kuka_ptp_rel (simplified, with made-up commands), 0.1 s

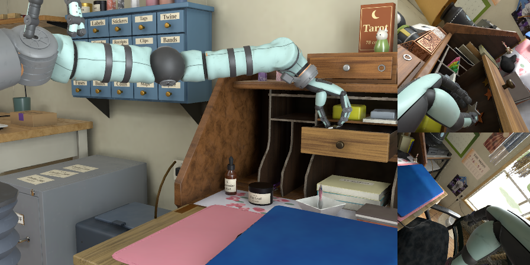R joints 144 39 -88 108 -112 96 -111, 401 55 1153, 0 0 -100, 100 0 0, 81, tips 13 -10 103, 18 89 104, 3 90 105. L joints 54 76 -20 34 95 -60 1, 570 719 971, 16 6 -99, -91 -37 -17, 17, tips 13 -21 104, 17 -49 105, 4 -52 105. Torso joints 213. Camera 882 -305 1106, -56 81 -15, 82 57 -1

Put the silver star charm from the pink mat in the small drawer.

L: PTP_REL {A1 -0.03, A2 -1.34, A3 0.23, A4 -1.89, A5 -0.26, A6 1.46, A7 -2.05}
L: GRIP(1.3)
